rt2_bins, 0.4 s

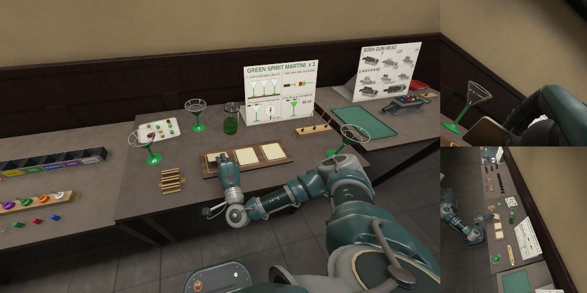R 489 -99 896, 91 -1 -42, 42 0 91, 0, tips 15 41 125, 24 55 126, 6 54 126, -10 43 56, -22 42 51. Base. Head -13 49. Camera 128 -21 1414, 63 -14 -76, -22 -98 0

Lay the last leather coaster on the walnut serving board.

0 127 127 118 128 128 128 251 127 113 134 129 137 130 128 136 132 128 128 128 128 128 128 128 128 128 128 128
